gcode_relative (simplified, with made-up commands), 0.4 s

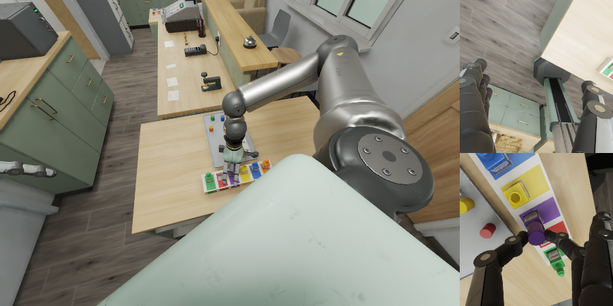R 352 -250 971, -6 7 -100, -68 73 9, 18, tips 0 -19 145, 23 84 143, 0 17 147, -23 79 145. L 491 269 1253, 0 0 -100, 0 -100 0, 126, tips 0 76 145, 23 -74 147, 0 -74 147, -23 -74 147. Base. Head -38 57. Camera 110 -43 1576, 43 -34 -84, -62 -79 0

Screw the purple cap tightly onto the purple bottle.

T1 G91 G1 X0.4 Y-0.1 Z-1.4 A-0.4 B0.2 C-50.6 S3.0
